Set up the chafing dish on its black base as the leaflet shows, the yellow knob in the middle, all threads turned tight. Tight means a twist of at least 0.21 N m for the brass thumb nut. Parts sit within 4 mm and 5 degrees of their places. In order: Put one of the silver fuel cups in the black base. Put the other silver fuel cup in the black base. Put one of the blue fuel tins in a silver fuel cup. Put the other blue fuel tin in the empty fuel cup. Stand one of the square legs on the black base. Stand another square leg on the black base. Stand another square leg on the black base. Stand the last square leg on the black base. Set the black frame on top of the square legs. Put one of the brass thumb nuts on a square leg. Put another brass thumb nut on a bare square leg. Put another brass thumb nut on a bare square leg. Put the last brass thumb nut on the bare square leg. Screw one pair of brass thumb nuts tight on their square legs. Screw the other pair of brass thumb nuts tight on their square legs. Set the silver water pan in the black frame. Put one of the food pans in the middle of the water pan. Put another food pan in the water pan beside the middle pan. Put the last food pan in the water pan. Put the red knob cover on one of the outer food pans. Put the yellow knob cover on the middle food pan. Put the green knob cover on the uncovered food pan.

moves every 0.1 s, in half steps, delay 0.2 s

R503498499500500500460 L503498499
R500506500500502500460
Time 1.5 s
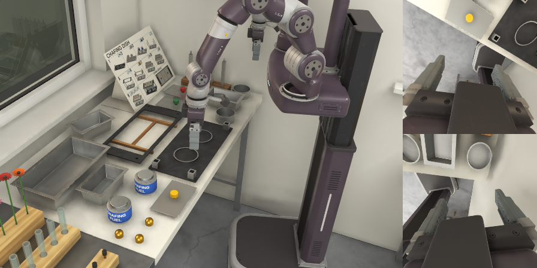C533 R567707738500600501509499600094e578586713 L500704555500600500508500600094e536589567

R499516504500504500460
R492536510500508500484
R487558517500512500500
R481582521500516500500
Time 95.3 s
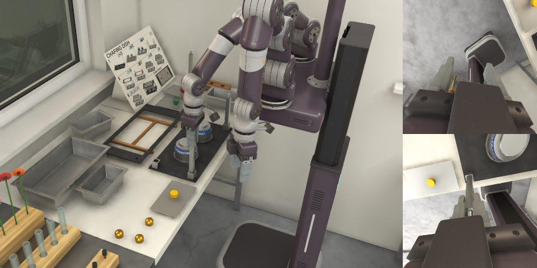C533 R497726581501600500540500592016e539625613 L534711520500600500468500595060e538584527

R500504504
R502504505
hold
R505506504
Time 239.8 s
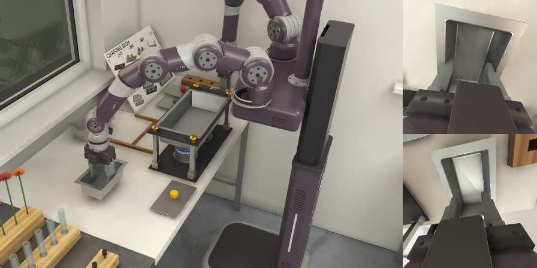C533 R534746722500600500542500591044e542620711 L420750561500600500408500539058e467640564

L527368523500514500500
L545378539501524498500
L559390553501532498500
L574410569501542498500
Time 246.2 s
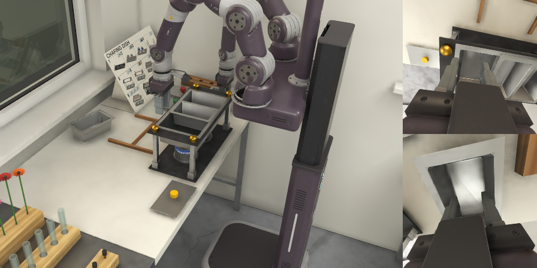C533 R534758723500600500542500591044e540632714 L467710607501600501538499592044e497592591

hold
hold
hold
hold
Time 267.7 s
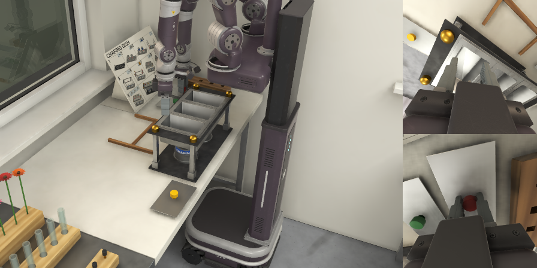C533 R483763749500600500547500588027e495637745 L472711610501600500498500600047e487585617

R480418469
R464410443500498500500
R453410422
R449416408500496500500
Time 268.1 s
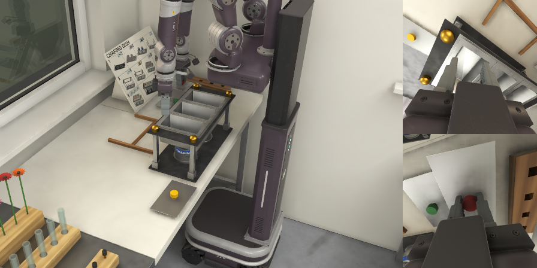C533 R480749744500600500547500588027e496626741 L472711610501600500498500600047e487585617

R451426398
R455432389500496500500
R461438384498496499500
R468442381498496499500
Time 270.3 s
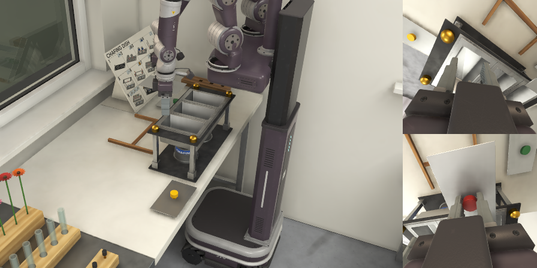C533 R465710665500600500539500592027e507603689 L472711610501600500498500600047e487585617

B469532500
B462540500
L503500493502500501500 B457544500
B454546501
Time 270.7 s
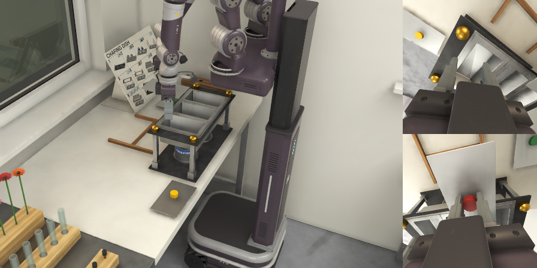C533 R470710652500600500539500592027e514603673 L478711597501600499498501600047e494585600

B454546501
B456545500
B461541500
B467534500
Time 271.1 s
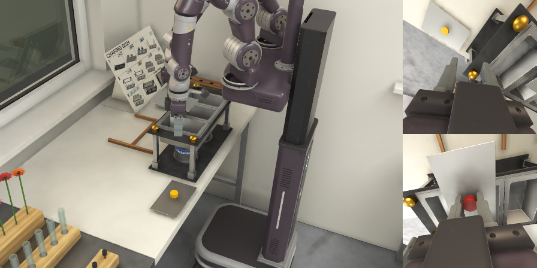C533 R480710626500600501539500592027e523603648 L488711571500600500498500600047e503585575

B474526500
B483517500
R499498508498500499500
hold
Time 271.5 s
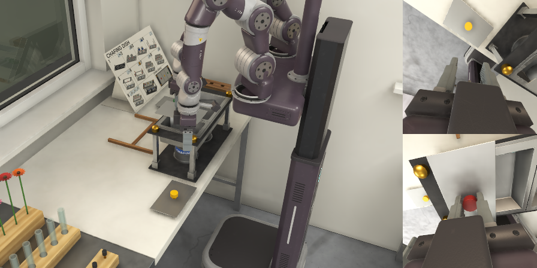C533 R487710608500600501539500592027e529603633 L495711553500600501498499600047e509585561

R497500507
hold
hold
hold
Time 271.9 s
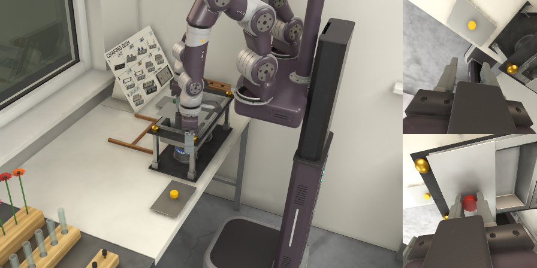C533 R487710609500600500539500592027e529603633 L495711553500600500498500600047e510585560

L504498500
hold
hold
hold
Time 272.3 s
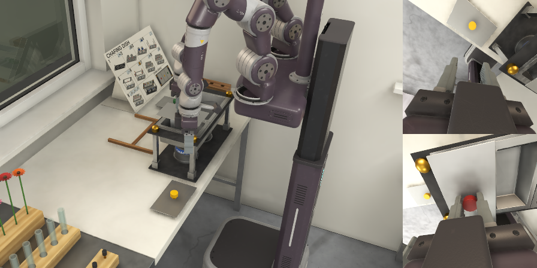C533 R487710608500600500539500592027e529603633 L495711553500600500498500600047e509585560

hold
R503504499
R503514497
R506526496
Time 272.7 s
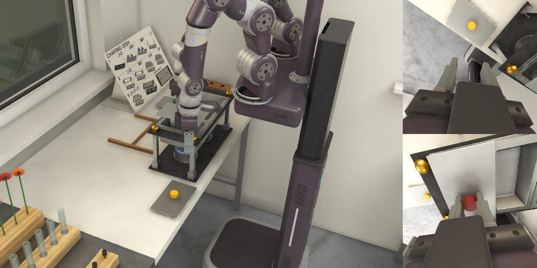C533 R487710608500600500539500592027e529604633 L495711553501600500498500600047e509585560

R507534494
R506530496
R504522500
R502514501
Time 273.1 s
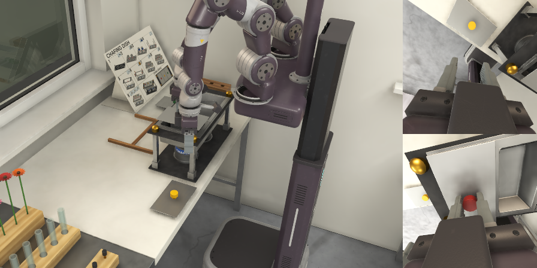C533 R487716607500600500539500592027e527608631 L495711553500600500498500600047e509585560

R501510503
R501506503
R502502501500500500519
hold
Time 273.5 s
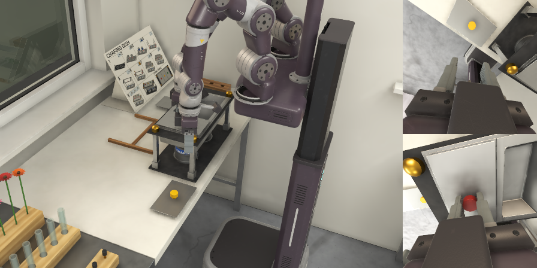C533 R487720607500600500539500592027e526610630 L495711553500600500498500600047e509585560

hold
hold
hold
hold
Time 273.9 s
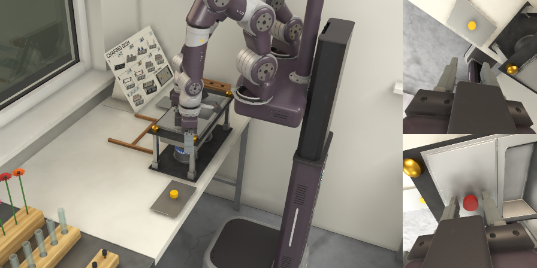C533 R487720607500600500539500592046e526610630 L495711553500600500498500600047e509585560

hold
hold
R503498503
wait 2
R504498501
hold
R502496501 L502500501500502500500
R502484501 L499512502500518500500
R501470503 L496526500500538500500
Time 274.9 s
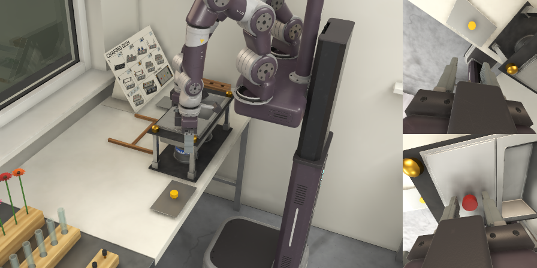C533 R488720607500600500539500592046e526610630 L495711553500600500498500600047e509585560

R499454508e503486503 L490544498500562500500e466542487
R492446521e510462519 L485558499499580502500e452554480
R481456549e502468535 L483564500499588502500e441558475
R469472576 L485562501499588502500e441558475
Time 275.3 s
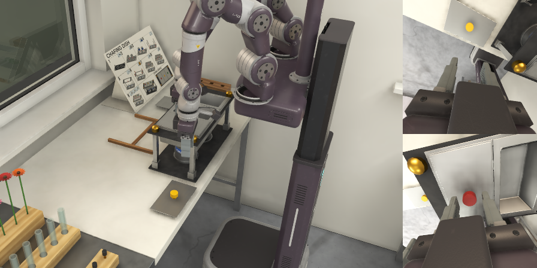C533 R487713608500600500539500592046e529604633 L493718553501600500531500595047e502593557

R462494601 L485564499497588501500e450562481
R457508618500502500500 L484564498497590501500
R462520627 L484566498500592500500
R466528628 L484566498500594500500
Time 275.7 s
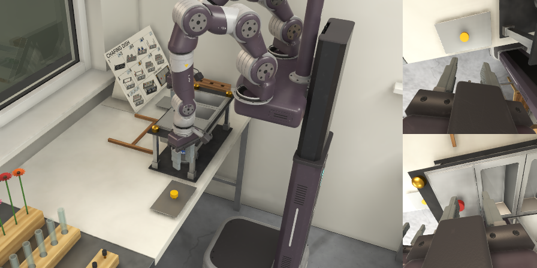C533 R481708622500600500539500592046e526601641 L490730552500600500576500565047e493603554

R472534629 L484566498499594502500
R477540628 L484564498499592502500
R483542628 L490554498499576502500
R489546631 L492540499499556502500
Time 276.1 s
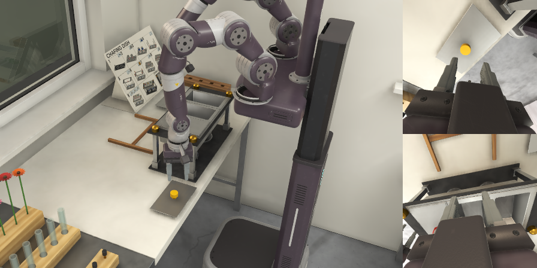C533 R473715651500600499540501592046e519606659 L485746552501600500600499495047e484621551

R494550628 L496520499499532502500
R501554627
R505556626
R509558623 L504498501500500500500
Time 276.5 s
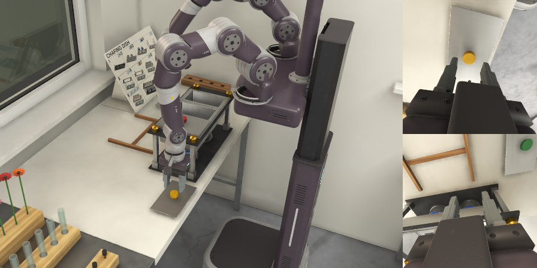C533 R471723674500600499540501592046e516612671 L483754551500600500592500461047e482626551

R512564620
R516572615
R519574601
R518572582
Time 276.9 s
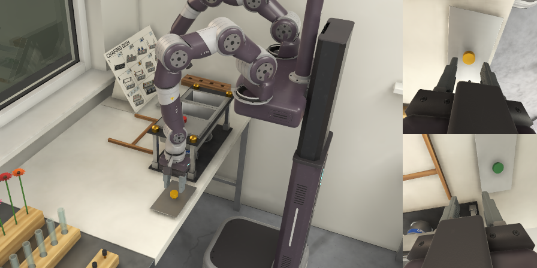C533 R473736699500600499540501592046e514624687 L484754551500600500592500460047e482626551

R514560553
R509546527 L502498501
R503524510501502503500
hold
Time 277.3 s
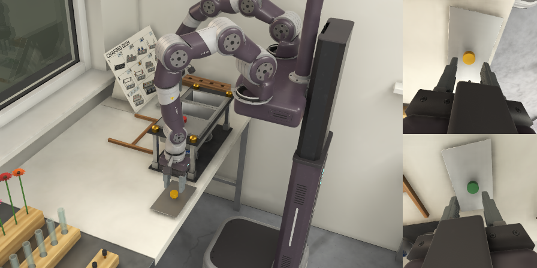C533 R476750716500600499540500592046e515638698 L484754552500600500592500460047e482626551

R502500501500500500500
hold
hold
L501506503
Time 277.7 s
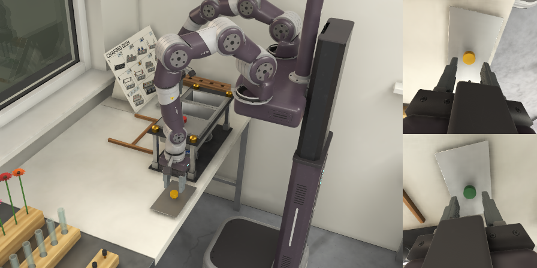C533 R477753718500600500540500592046e515641699 L484754551500600500592500460047e482626551

L501516503
L501532503
L501542503
L501536503
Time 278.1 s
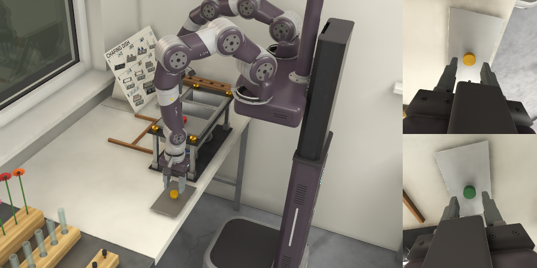C533 R477753718500600500540500592046e515641699 L483756552500600500592500460047e481630551

L499524502
L502510501
hold
L502498501
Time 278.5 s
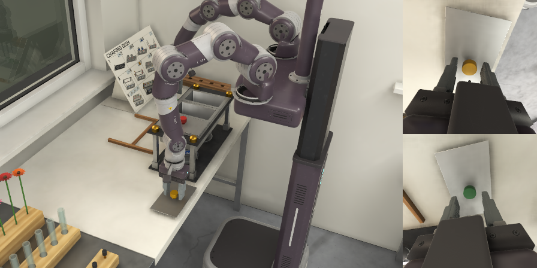C533 R477753718500600500540500592046e515641699 L483763552500600500592500460047e480636551

hold
L502498501500500500475
hold
hold
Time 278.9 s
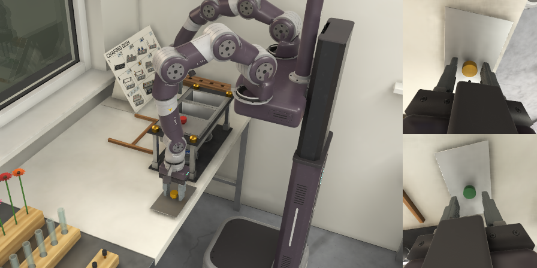C533 R477753718500600500540500592046e515641699 L483764552500600500592500460047e480636551

hold
L502496501
L502488501
L502474501
L502450501
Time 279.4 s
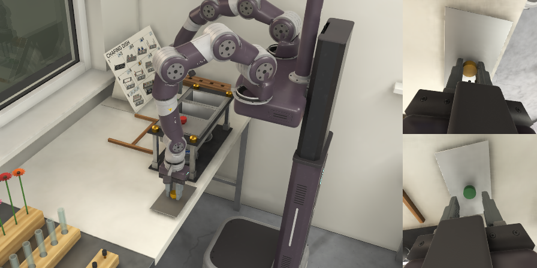C533 R477753718500600500540500592046e515641699 L483763552500600500592500460027e480636551

L502426501
L502402501
L504384500
L504372500500500500500
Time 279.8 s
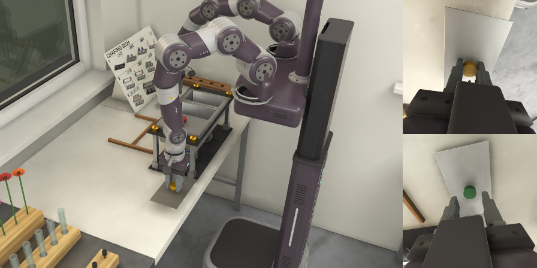C533 R477753718500600500540500592046e515641699 L483752552500600500592500460027e482627551

L504370501
L505370510500494500500
L507374522501488498500
L509382544501476498500
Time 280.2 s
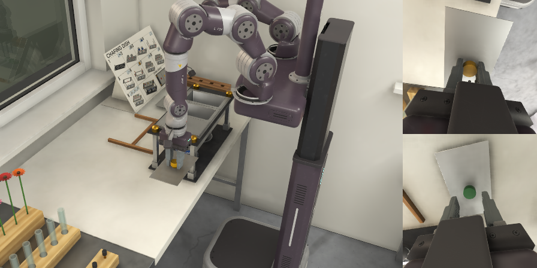C533 R477753718500600500540500592046e515641699 L484723553499600500592501462027e496596557

L513396567503462499500
L518418593502448501500
L522440611503440499500
L525462621503432499500
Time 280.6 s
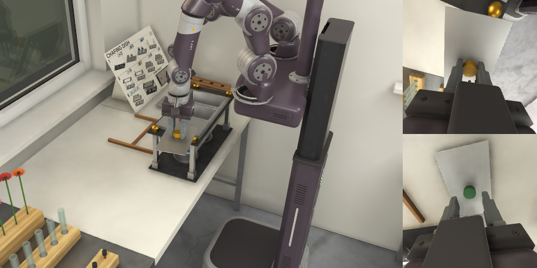C533 R477753718500600500540500592046e515641699 L486702565499600499599501486027e512579571

R501498498 L524480627504428500500
L524496629504428500500
L524508629504428500500
L524520627504428500500
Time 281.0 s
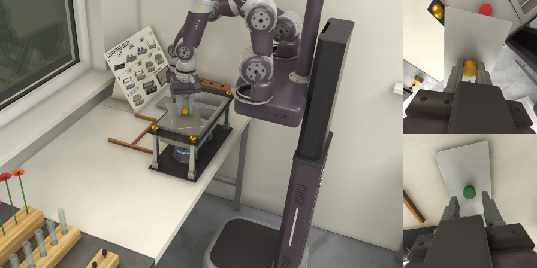C533 R477753718500600500540500592046e515641698 L491697591499600499594501535027e519575584

L527528626504430500500
L527538621504432500500
L523544614504436500500
L518548593504448500500
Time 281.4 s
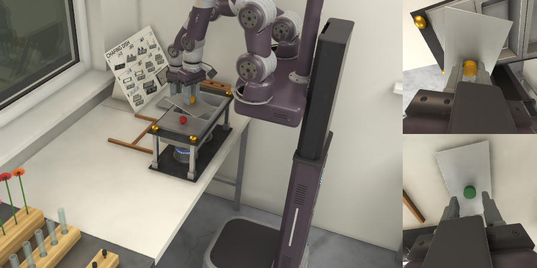C533 R477753718500600500540500592046e515641698 L496703616499600499565501576027e517580600

L516546570503460499500
L510538542503476499500
L505528521502488501500
L502514505
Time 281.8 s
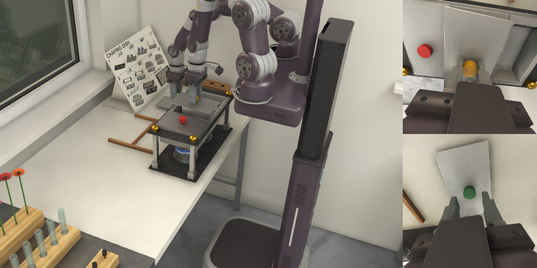C533 R477753718500600500540500592046e515641698 L499712631500600499541501591027e515588614

L502504501502498501500
hold
hold
hold
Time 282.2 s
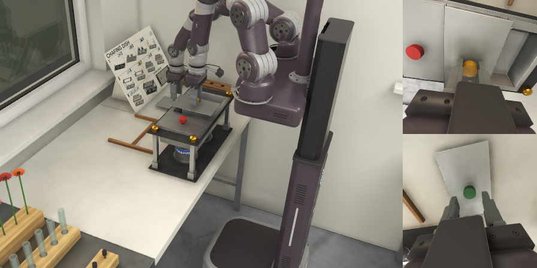C533 R477753718500600500540500592046e515641698 L500714632500600500538500592027e514590615

hold
hold
L501498496
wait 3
L501506498
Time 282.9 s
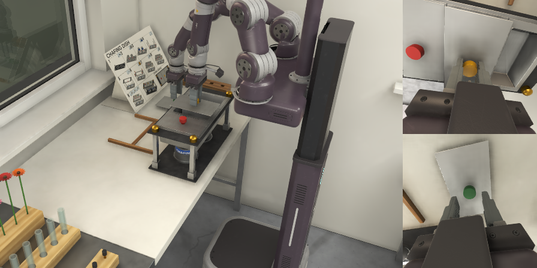C533 R477753718500600500540500592046e515641698 L499714632500600500538500592027e514590615

L501516498500502500500
L501522498
L500522500
L501518498
L501512498
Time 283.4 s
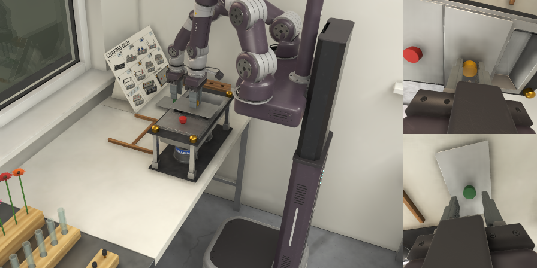C533 R477753718500600500540500592046e515641698 L499718632500600500539500592027e512594617

hold
L503502499500500500519
hold
hold
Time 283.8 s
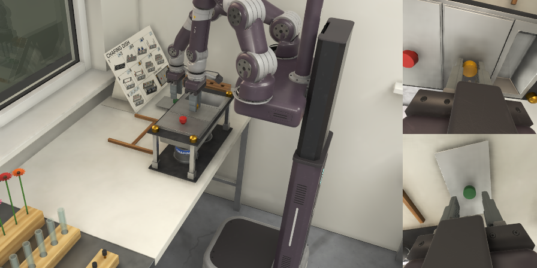C533 R477753718500600500540500592046e515641698 L499720632500600500539500592027e511595618

L501498498
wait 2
R500506500 L503486499
R500518500 L501470496
R498532499 L503450493
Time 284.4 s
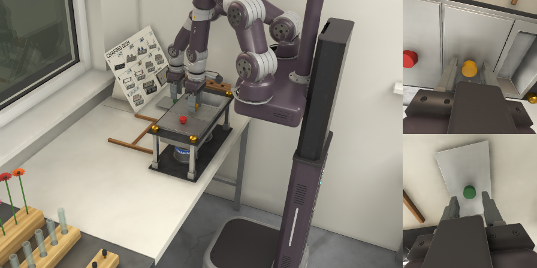C533 R477753718500600500540500592046e515641698 L499721632500600500539500592046e511595618

R499542497 L501440485500502500500
R501536498 L504448461500506500500
R501524498 L506468434500508500500
R501510498 L506492417500510500500
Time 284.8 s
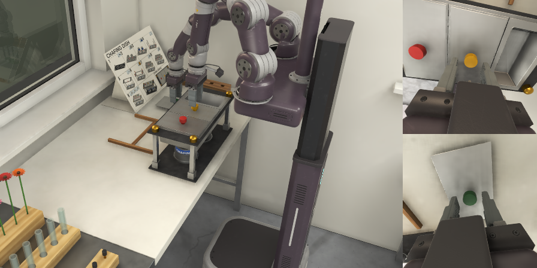C533 R476761718500600499540500592046e515650699 L499710630499600500540500591046e516586610

L505510414498512499500
L505516431498510499500
L504512456
L503506480
